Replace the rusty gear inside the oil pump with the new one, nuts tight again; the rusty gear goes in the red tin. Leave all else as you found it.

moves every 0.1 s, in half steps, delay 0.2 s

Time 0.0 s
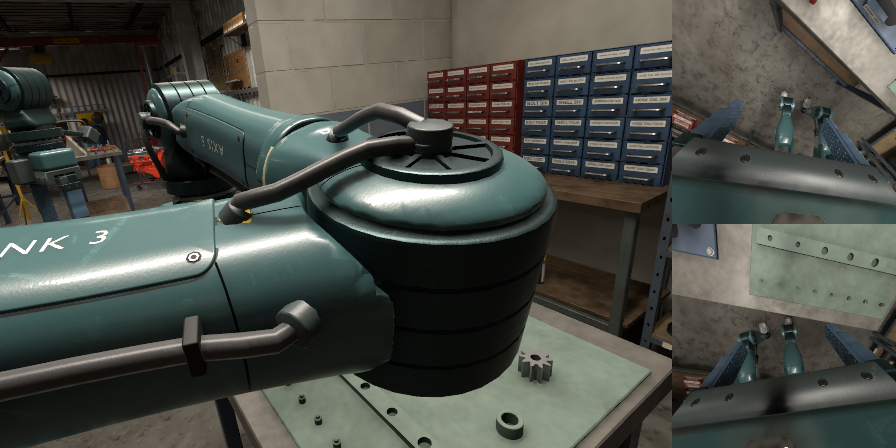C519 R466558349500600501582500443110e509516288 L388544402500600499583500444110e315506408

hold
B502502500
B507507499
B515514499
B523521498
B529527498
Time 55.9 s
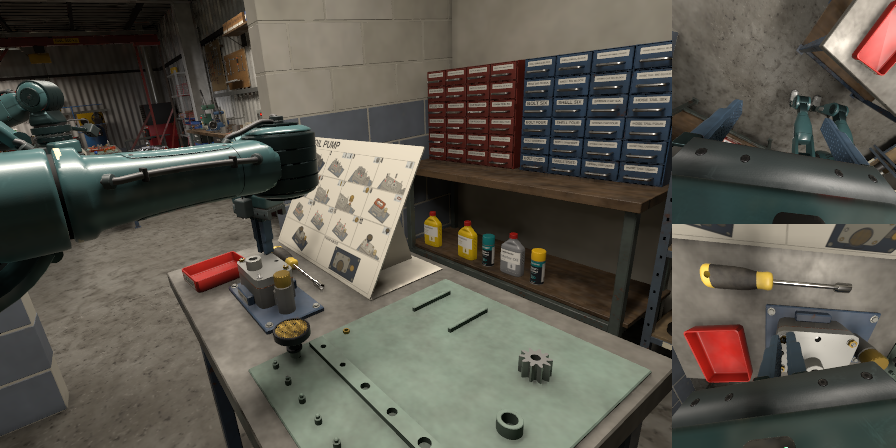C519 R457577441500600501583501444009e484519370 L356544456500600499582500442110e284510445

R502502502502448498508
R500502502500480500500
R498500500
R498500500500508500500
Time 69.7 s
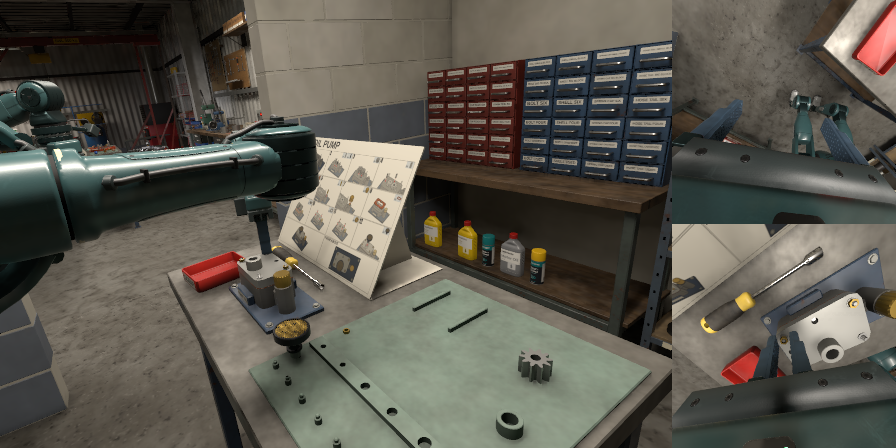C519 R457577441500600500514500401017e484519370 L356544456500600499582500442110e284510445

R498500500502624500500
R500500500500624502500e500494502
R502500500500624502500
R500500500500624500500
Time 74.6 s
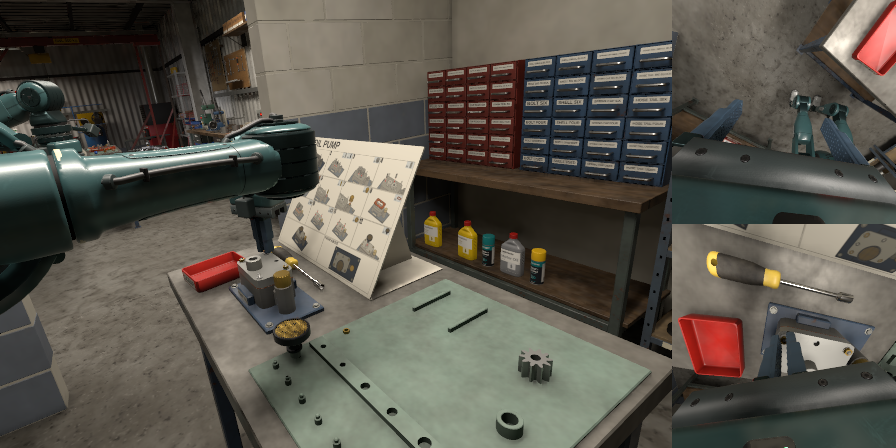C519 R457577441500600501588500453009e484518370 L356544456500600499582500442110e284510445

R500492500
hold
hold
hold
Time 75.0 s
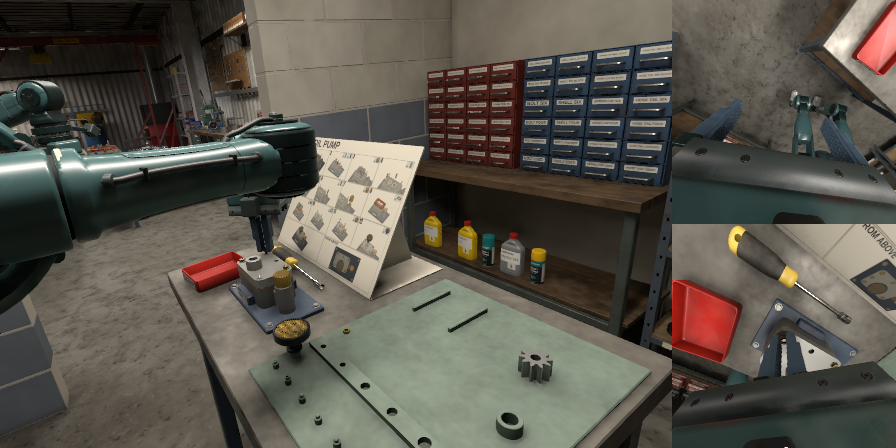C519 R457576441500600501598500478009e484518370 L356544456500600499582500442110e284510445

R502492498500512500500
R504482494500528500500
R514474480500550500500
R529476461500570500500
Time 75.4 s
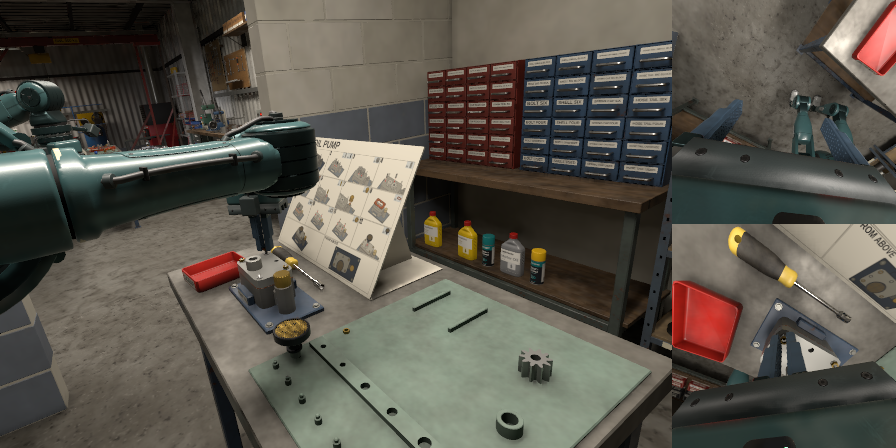C519 R457575441500600501597500475009e484518370 L356544456500600499582500442110e284510445

R547486439500582502500
R558496423500586502500
R562502415498586502500e550492413
R564504412498588500500e544492407
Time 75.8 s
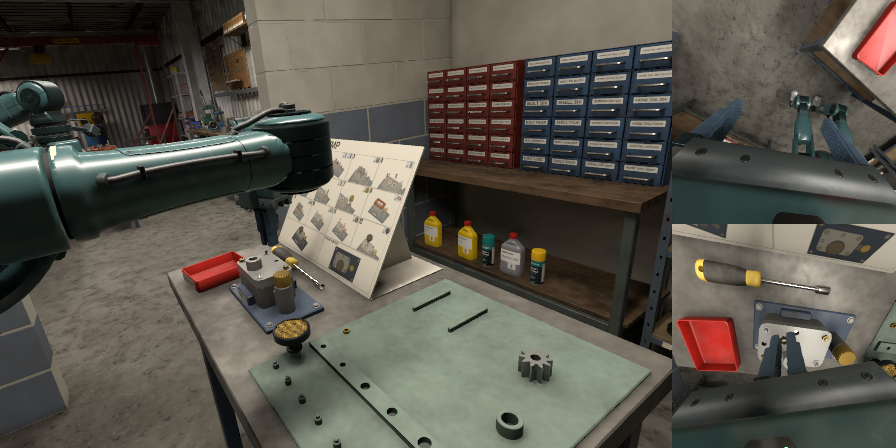C519 R462571433500600501575501434009e490516362 L356544456500600499582500442110e284510445

R564506412498588500500e536500409
R562514415498588500500
R560526419500588502500
R558536421500588500500
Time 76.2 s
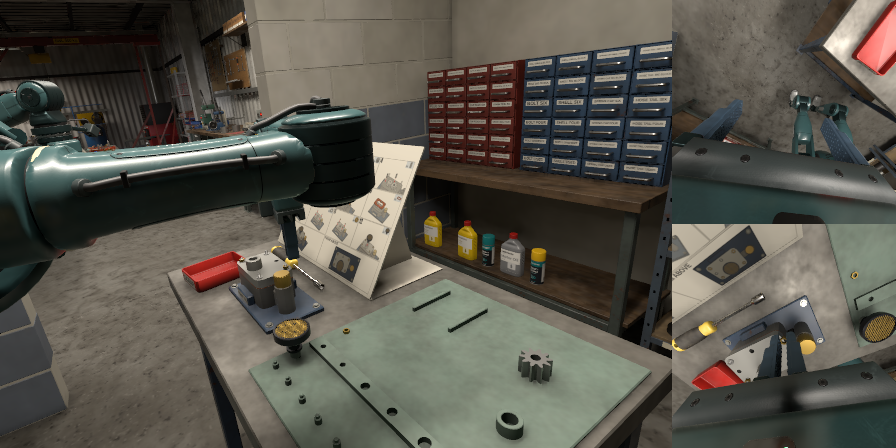C519 R476571415500600501522501402009e500515343 L356544456500600499582500442110e284510445

R558546421498586500500
R556548425498584500500
R554550429500582502500
R548550435500574500500
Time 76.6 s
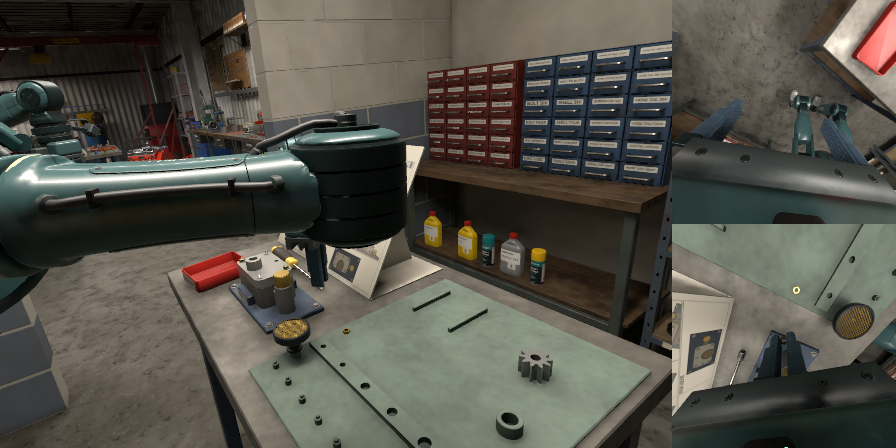C519 R489578398500600501459501409009e503518324 L356544456500600499582500442110e284510445

R535548451500554500500
R521544471500534500500
R512536488500516500500
R504526496
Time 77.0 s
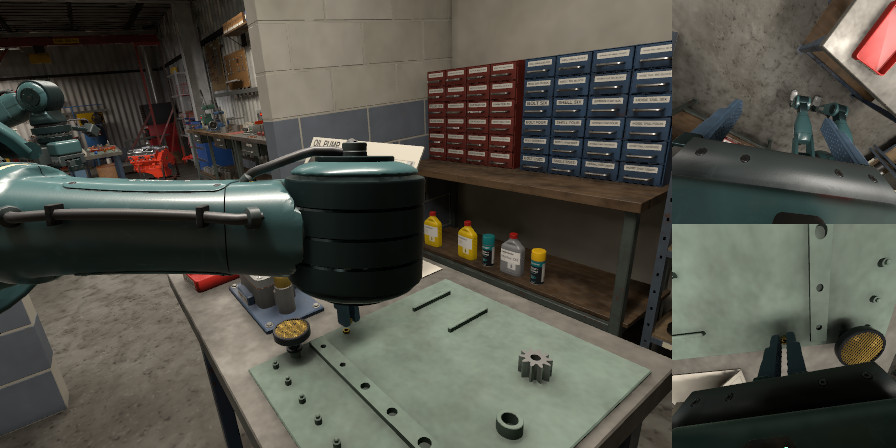C519 R499589385500600501419500441009e503521310 L356544456500600499582500442110e284510445

R500516500
R500510500
hold
hold
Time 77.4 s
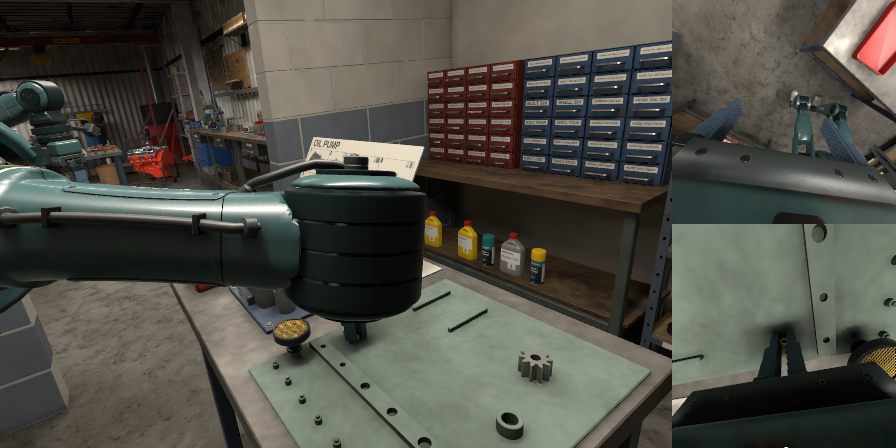C519 R500594383500600501415500447009e503523309 L356544456500600499582500442110e284510445

R500508500500500500511
hold
hold
R496508498
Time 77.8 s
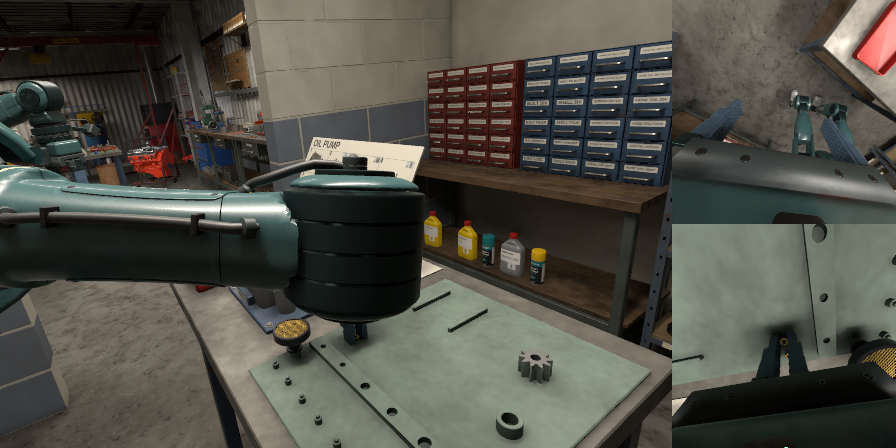C519 R500594383500600501415501447016e503523309 L356544456500600499582500442110e284510445

R496506498
R496498500
R494488502498506502500
R488470512500526500503e502486510
R481456524500552500503
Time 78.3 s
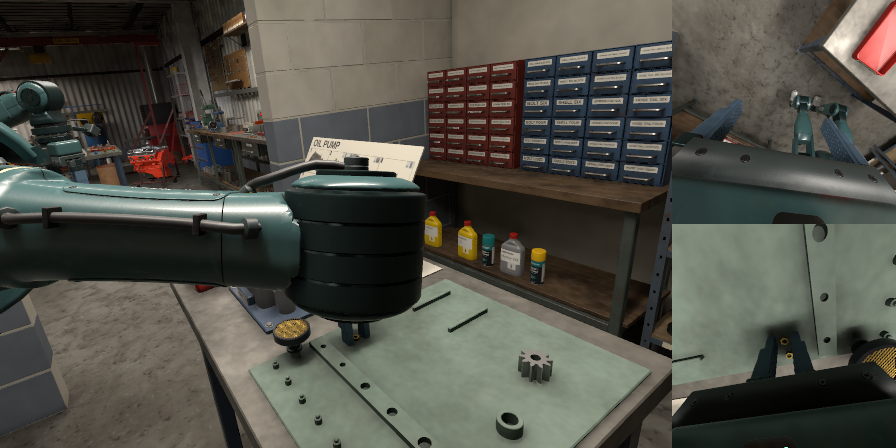C519 R500594383500600501415500447020e503523309 L356544456500600499582500442110e284510445

R469452539500580500500
R461456549500600500500
R459458553500610500500
R459458553500614502500
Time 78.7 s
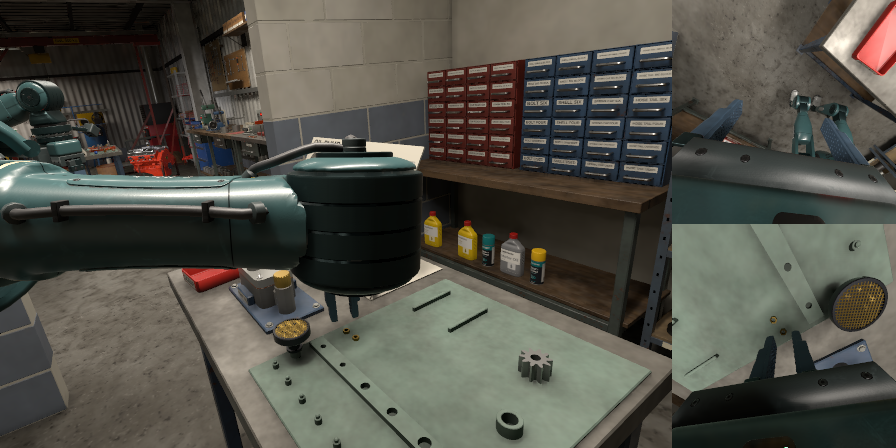C519 R495585389500600501401500489023e503521313 L356544456500600499582500442110e284510445

R457458553500614502500e497486562
R457460553498614500500
R457462555498614500500
R455470555500614500500
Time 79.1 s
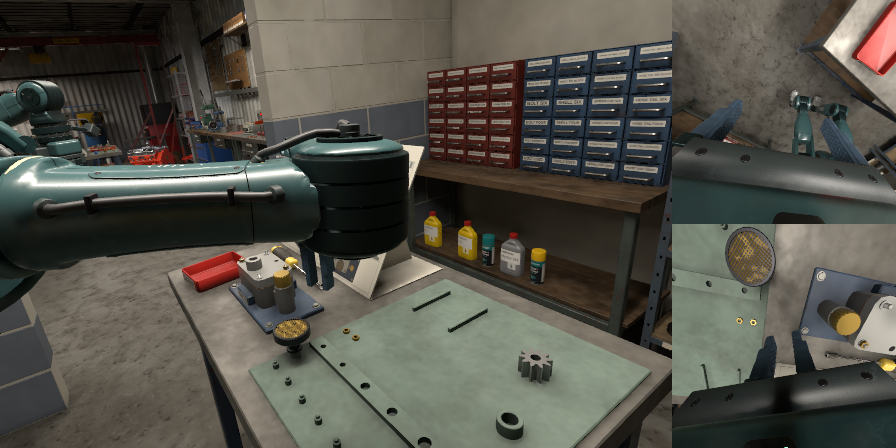C519 R486577400500600501424499565023e503519325 L356544456500600499582500442110e284510445

R453478559500616500500
R451488561500614500500
R457498555500600500500
R465506545500582500500
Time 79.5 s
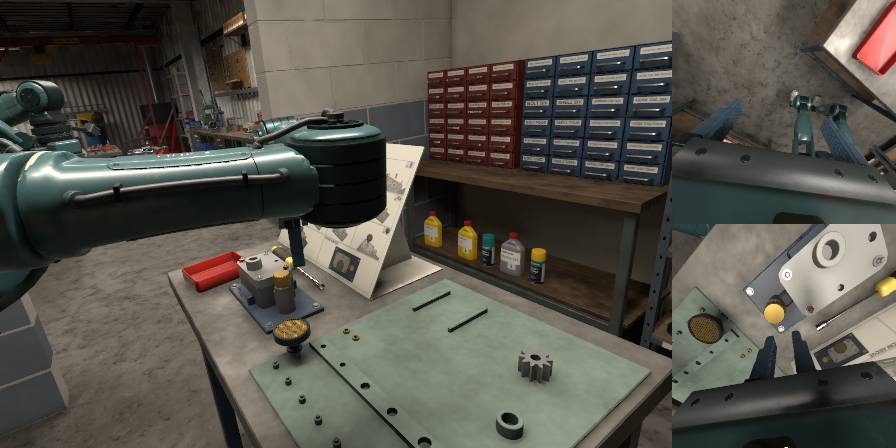C519 R476571412500600501496499600023e501518338 L356544456500600499582500442110e284510445

R479512527500552500500
R490514512502526500500
R498508504
hold
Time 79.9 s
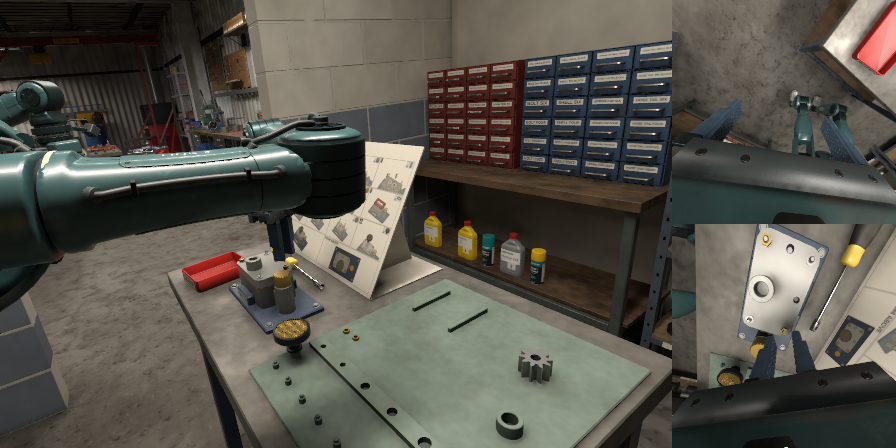C519 R470572420500600500545500589023e497519349 L356544456500600499582500442110e284510445

R500500500
hold
R500502500500500500495
R500506500e500492502
R498512500e500498500
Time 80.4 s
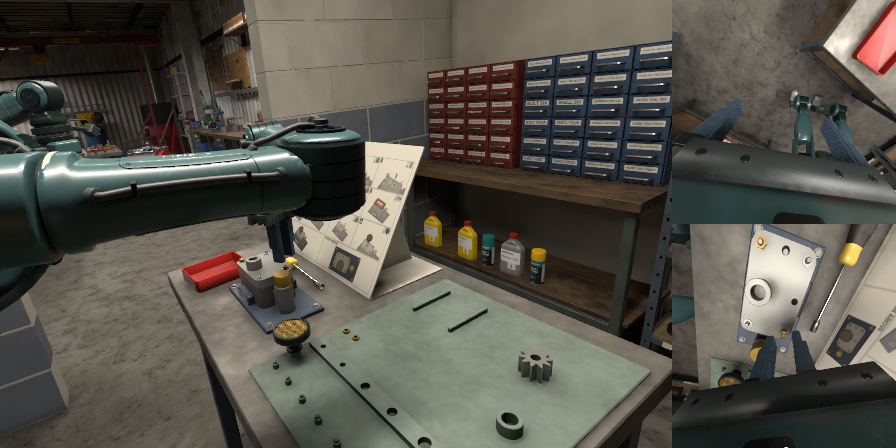C519 R470573421500600501547499588023e497519349 L356544456500600499582500442110e284510445

R498516500
R498520498
R500518500498500500500
R500510500
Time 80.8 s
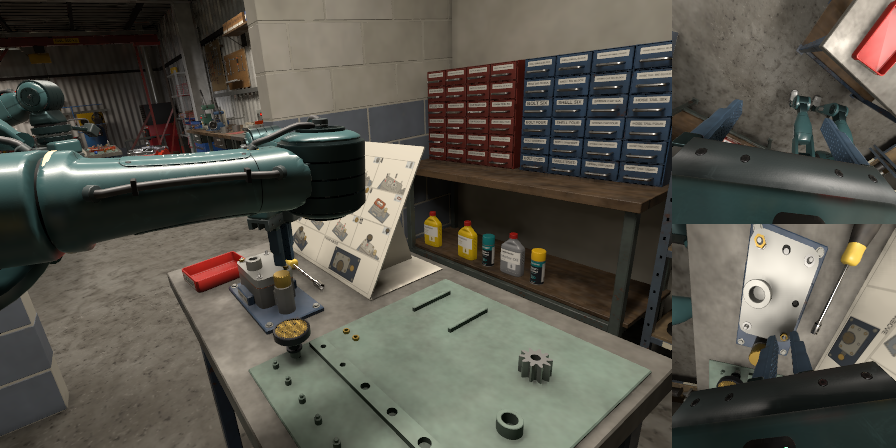C519 R470576421500600501547499588018e497519349 L356544456500600499582500442110e284510445

hold
hold
hold
R500500500500500500482
hold
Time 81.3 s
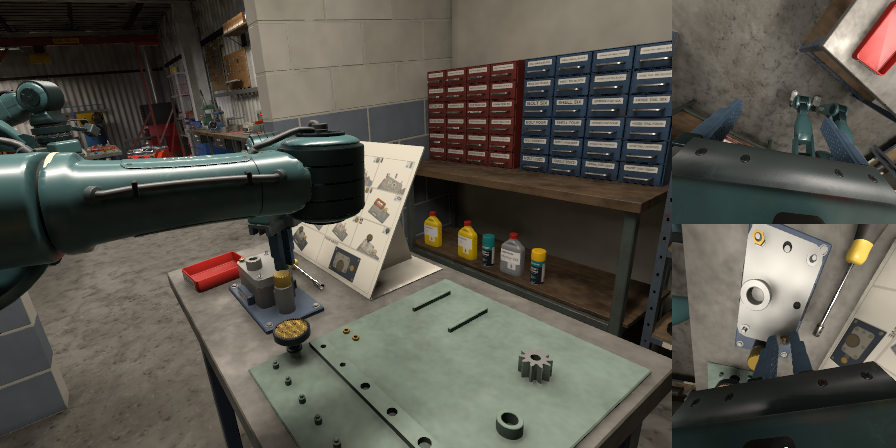C519 R469578420500600500547500588018e496521350 L356544456500600499582500442110e284510445

hold
R500500500
R500500500500472500500
R500500500500426500500
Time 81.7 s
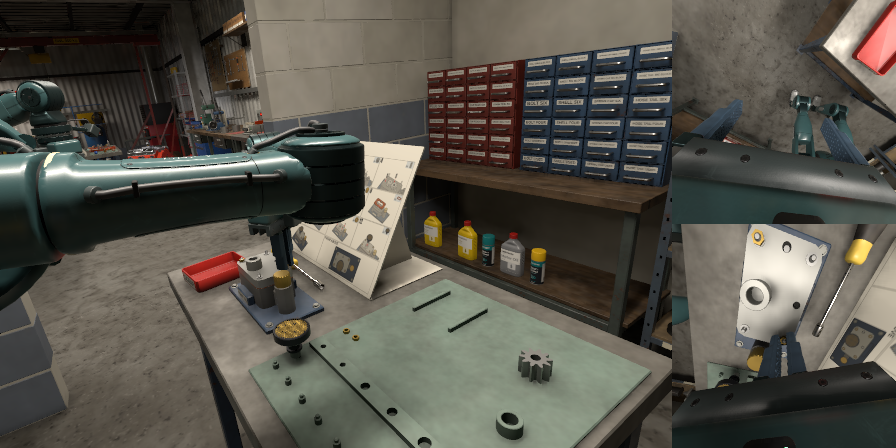C519 R470578421500600500547500588009e496521350 L356544456500600499582500442110e284510445

R500500500500390500500
R500500500500378500500
R500500500500376500500
R500500500500376500500
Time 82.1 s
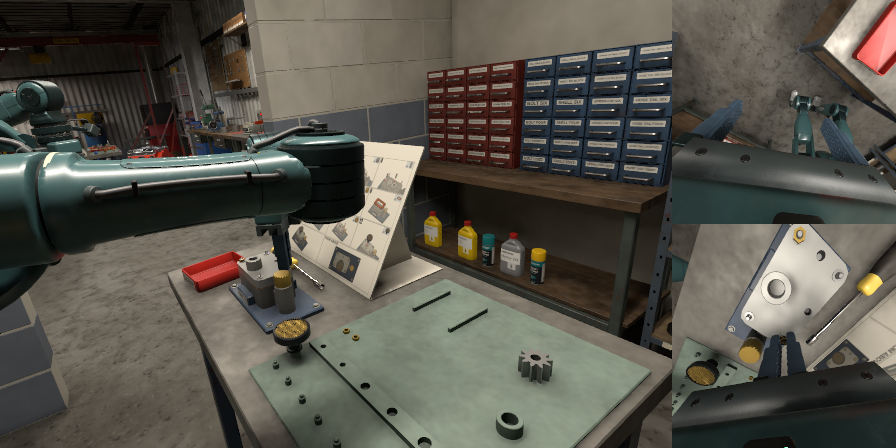C519 R470578420500600500503500600009e496520350 L356544456500600499582500442110e284510445

R500500500500376500500
R500500500500376500500e502488498
R500500500500376500500
R500500500500376500500
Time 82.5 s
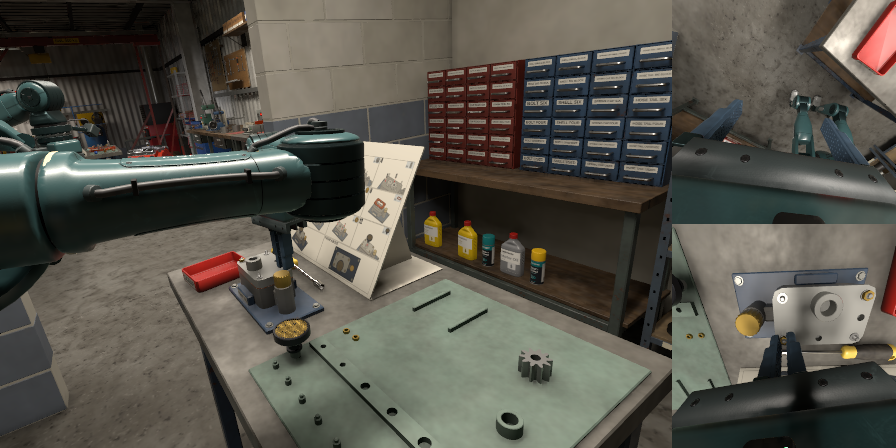C519 R470577420500600500424500565009e497520350 L356544456500600499582500442110e284510445

R500500500500376500500
R500500500500376500500
R500500500500378500500
R500500500500376500500
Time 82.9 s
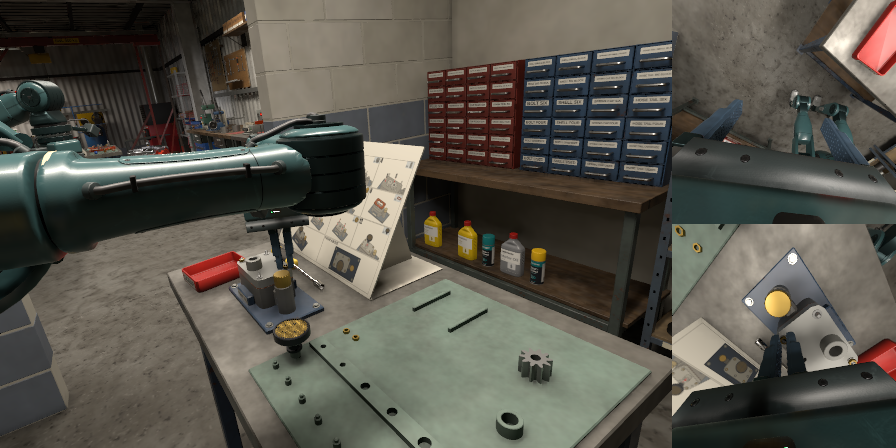C519 R470577420500600500402500481009e497518350 L356544456500600499582500442110e284510445

R500500500500376502500
R498500500500376500500
R498500500500376500500e500494500
R498500500500376500500
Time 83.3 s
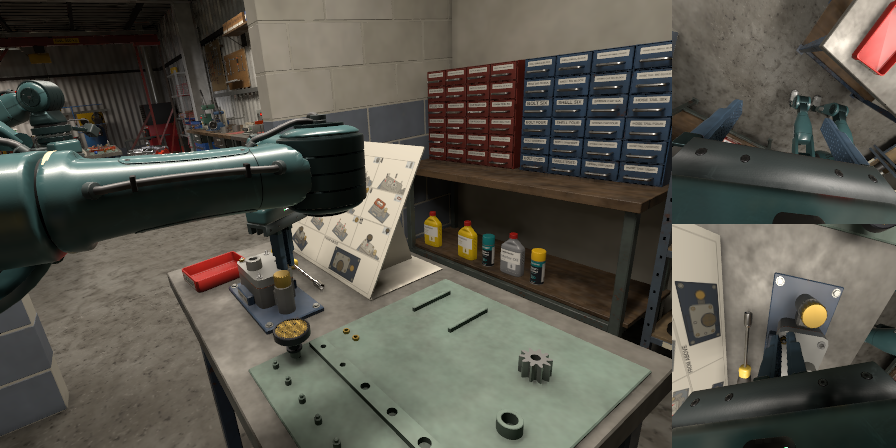C519 R470577420500600501454501411009e497518350 L356544456500600499582500442110e284510445

R498500500498376500500
R498500500498376500500
R498500500500376500500
R500500500500376500500
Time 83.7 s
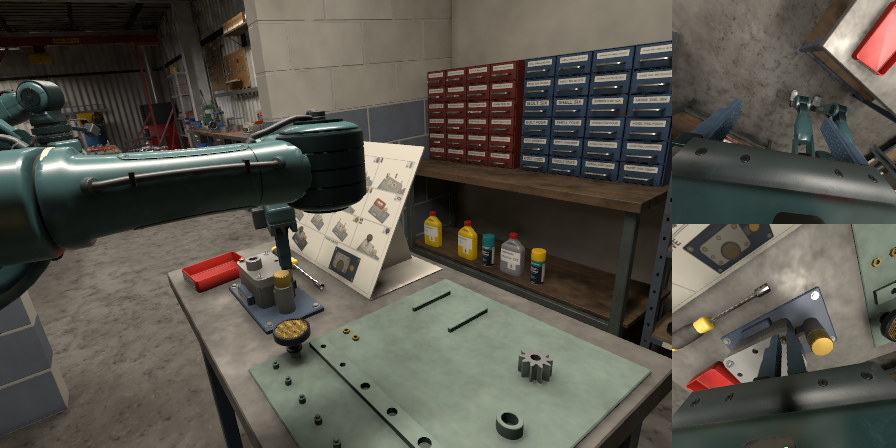C519 R470577421500600501540501409009e497518350 L356544456500600499582500442110e284510445

R500500500500386500500
R500500500500400500500
R500500500500430500510e500490502
R500500500500466500508
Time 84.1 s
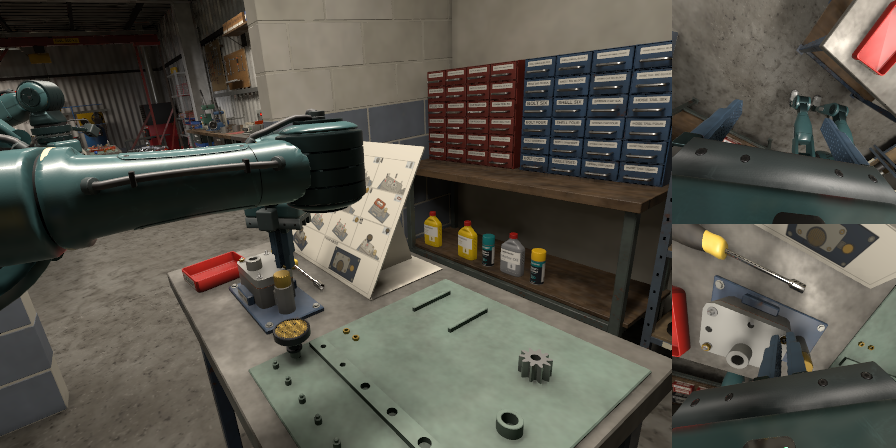C519 R470577421500600501596500472009e497518350 L356544456500600499582500442110e284510445

R500498500
hold
R500500498500528500500
R500500500500576500500
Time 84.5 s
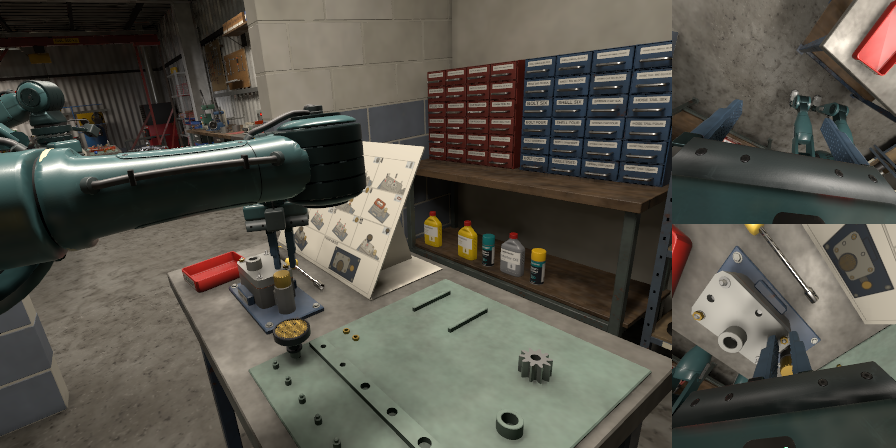C519 R470577421500600501600500504017e497516350 L356544456500600499582500442110e284510445

R500500500500610500500
R500500500500622500500
R500500500500624500500
R500500500500624500500
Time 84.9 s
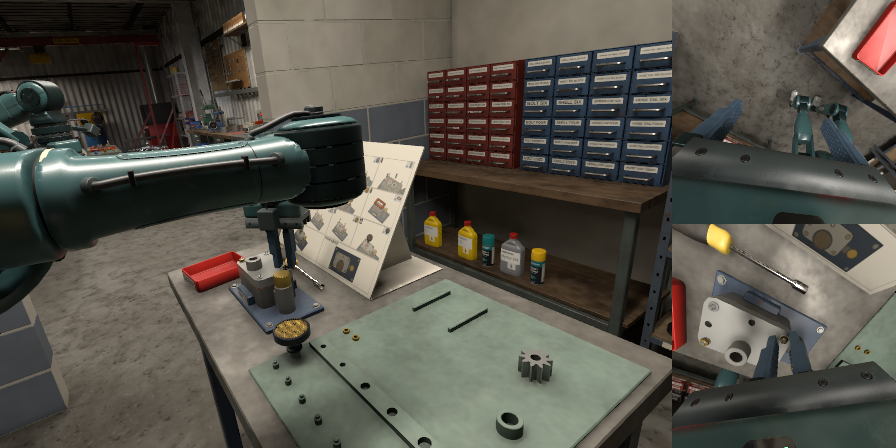C519 R470577421500600501591500460017e497517350 L356544456500600499582500442110e285510445

R500500500500624500500
R500500500500624500500
R500500500500624500500
R500500500500624500500
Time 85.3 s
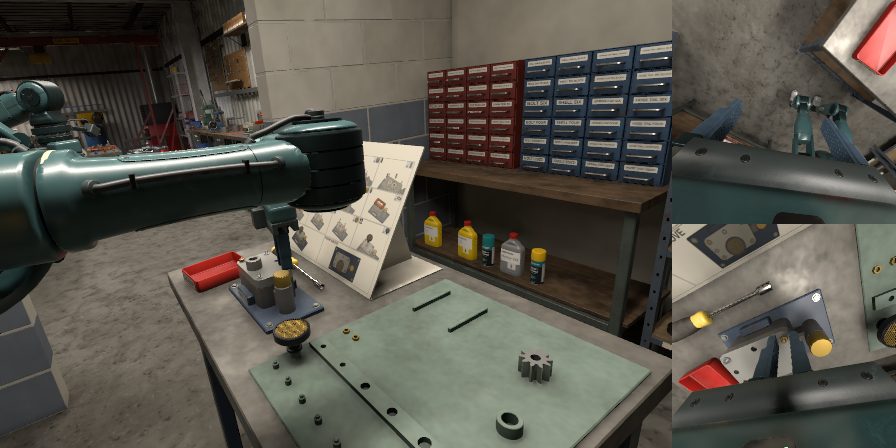C519 R470577420500600500526500403017e497518350 L356544456500600499582500442110e285510445

R500500500500624500500
R500500500500624500500e500498500
R500500500500624500500
R500500500500624500500
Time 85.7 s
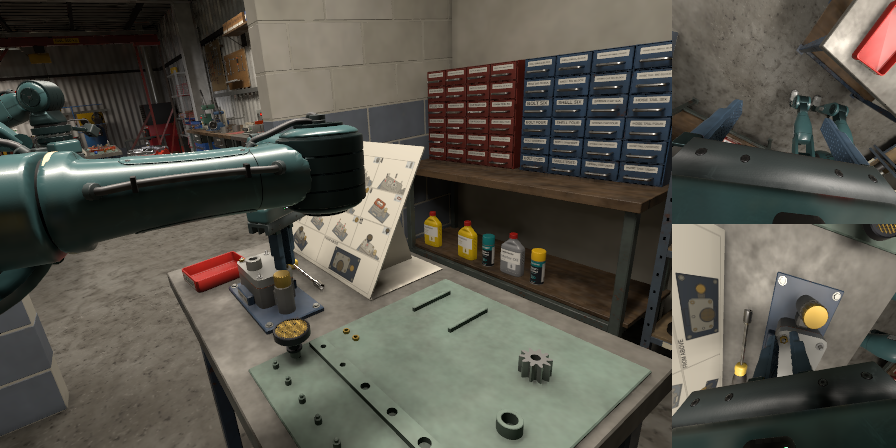C519 R470577421500600500440500420017e497519350 L356544456500600499582500442110e284510445

R500502500500624500500
R500500500500624500500
R500500500500624500500
R500500500500622498500
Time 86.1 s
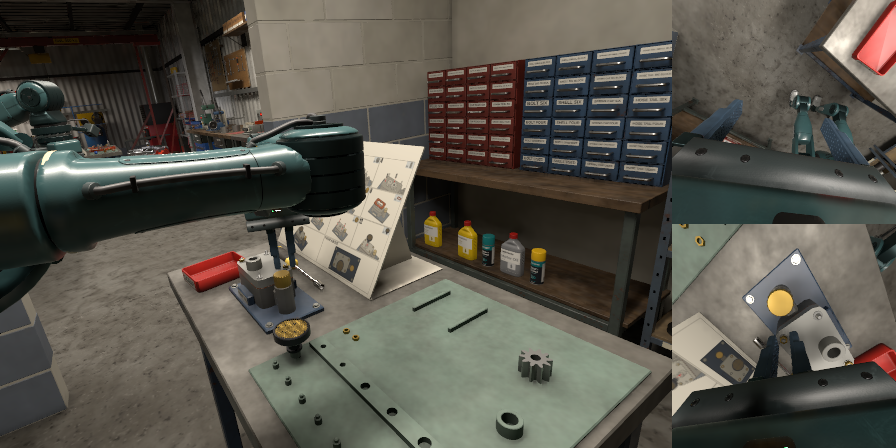C519 R470577421499600500400499497017e497519350 L356544456500600499582500442110e284510445

R500500500500624500500
R500500500500624500500e500500500
R500500500500624500500
R500500500500624500500
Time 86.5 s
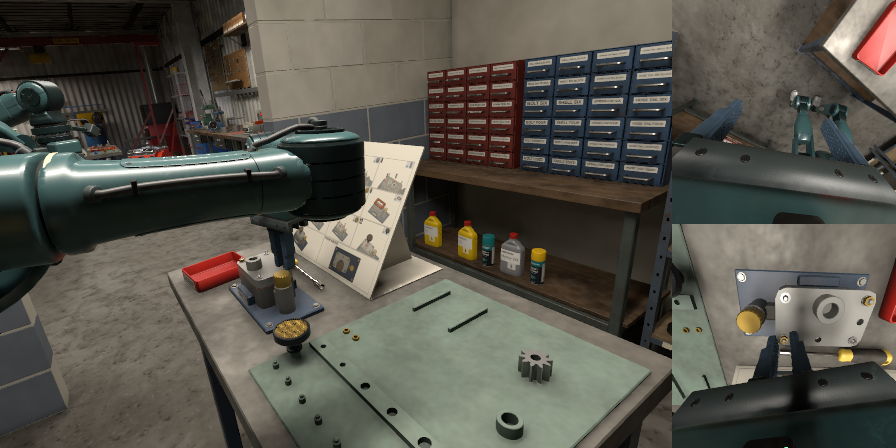C519 R470577421500600501435499576017e497520350 L356544456500600499582500442110e284510445

R500500500500614500500
R500500500500598500500
R500500500500570500500
R500500500500534500500
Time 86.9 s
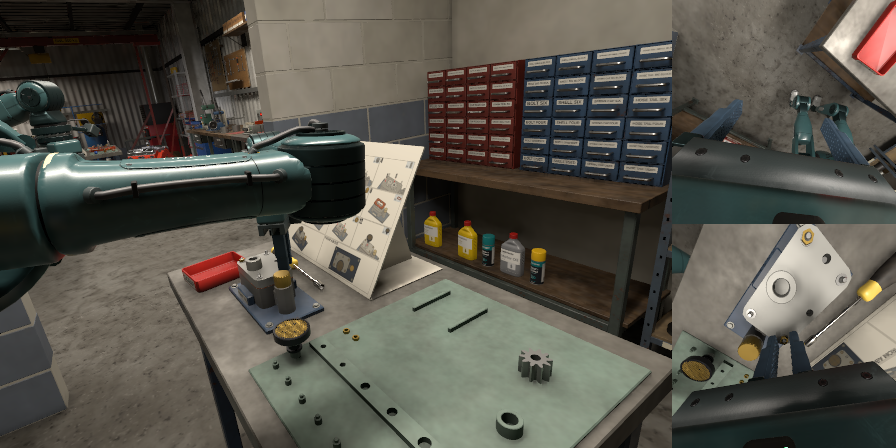C519 R470577420500600501517499599017e497520349 L356544456500600499582500442110e284510445

R500500500
hold
hold
R500500500500500500483
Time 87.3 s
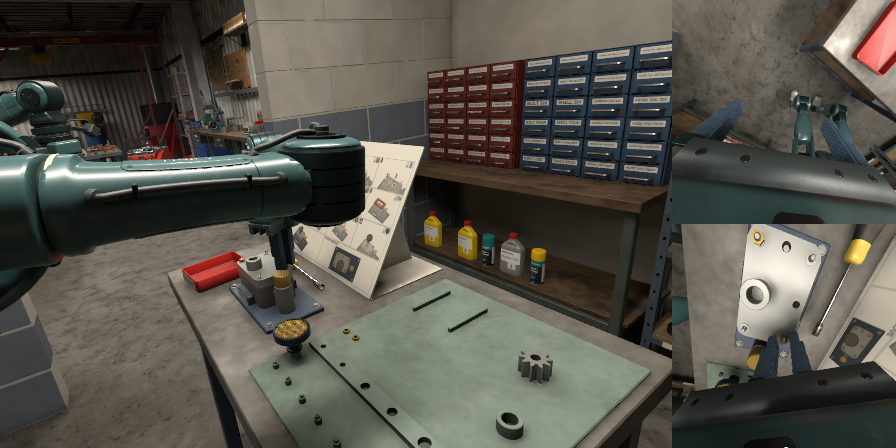C519 R470577421500600501547499588017e497521349 L356544456500600499582500442110e284510445

hold
hold
hold
R500500500498472500500
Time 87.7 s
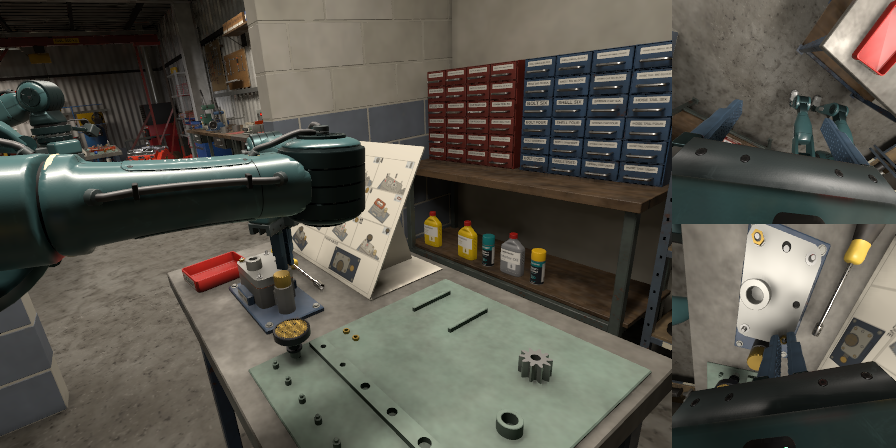C519 R470577421500600501547499588009e497521349 L356544456500600499582500442110e284510445

R500500500500424500500e500490502
R500500500500390500500
R500500500500380500500
R500500500500376500500
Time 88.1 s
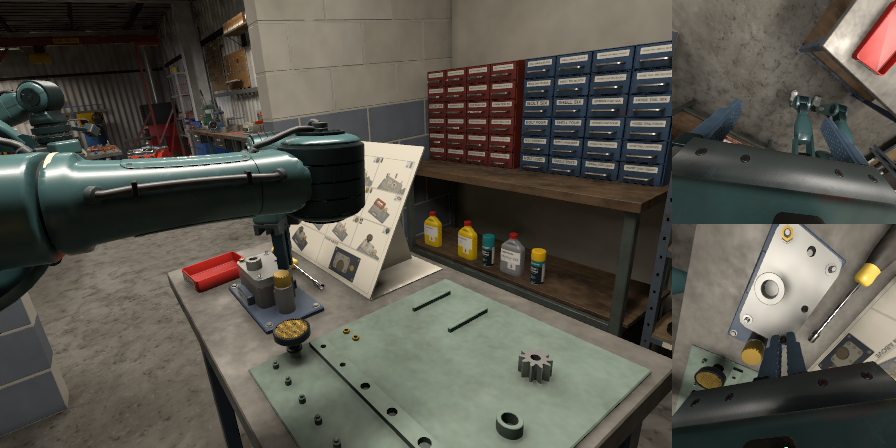C519 R470577421500600501514499599009e497520350 L356544456500600499582500442110e284510445

R500500500500376500500
R500500500500376500500
R500500500500376500500
R500500500500376500500
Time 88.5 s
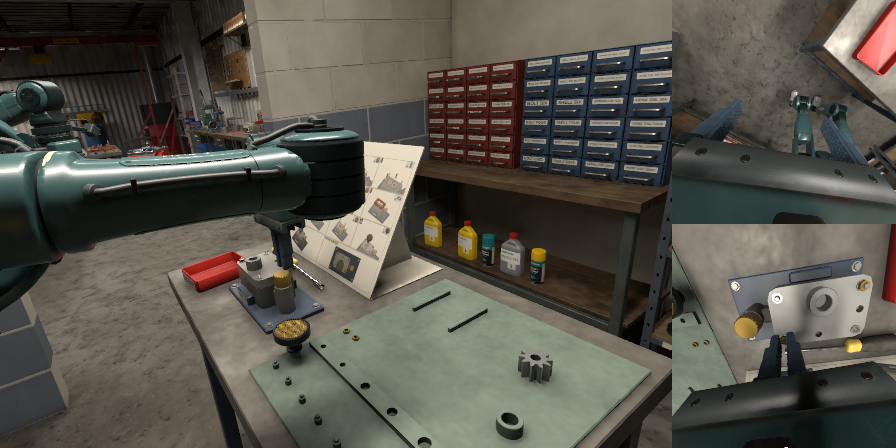C519 R470577421500600500431500573009e497519350 L356544456500600499582500442110e284510445

R500500500500376500500
R500500500500376500500e500490502
R500500500500376500500
R500500500500376500500
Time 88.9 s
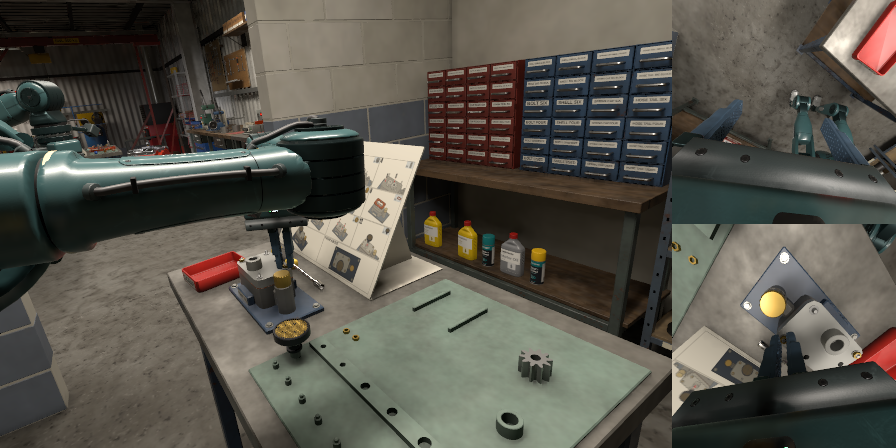C519 R470577421500600500400500492009e497519350 L356544456500600499582500442110e284510445

R500500500500376500500
R500500500500376500500
R500500500500376500500
R500500500500376500500
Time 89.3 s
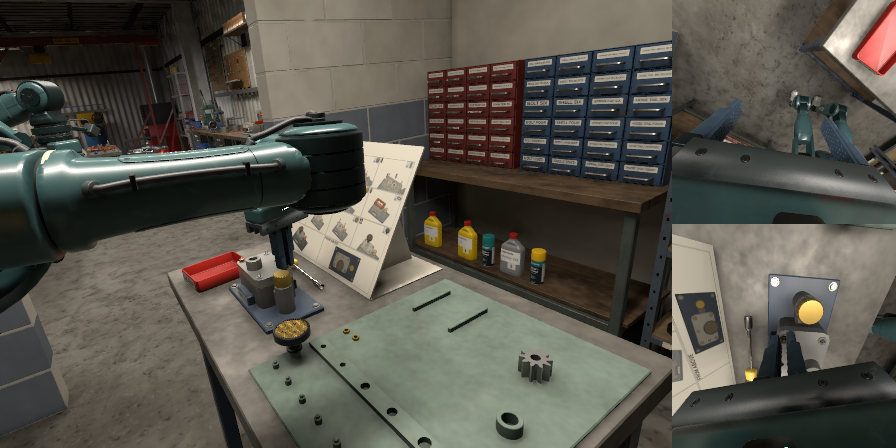C519 R470577421500600500444501417009e497518350 L356544456500600499582500442110e284510445

R500500500500376500500
R500500500500376500500e500494500
R500500500500376500500
R500502500500378500500
